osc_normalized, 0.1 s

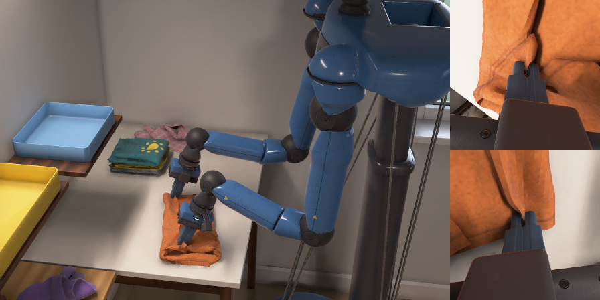R 535 -138 18, 35 6 -93, 92 16 36, 3. L 474 110 21, 40 7 -91, -90 -15 -41, 4. Base. Camera 228 1590 1232, 7 -86 -51, -100 -8 0

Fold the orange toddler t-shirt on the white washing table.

[0.028, 0.025, 0.000, -0.002, 0.005, 0.053, 0.99, -0.028, 0.006, 0.002, -0.001, 0.007, 0.053, 0.98, 0.000, 0.000, 0.000]
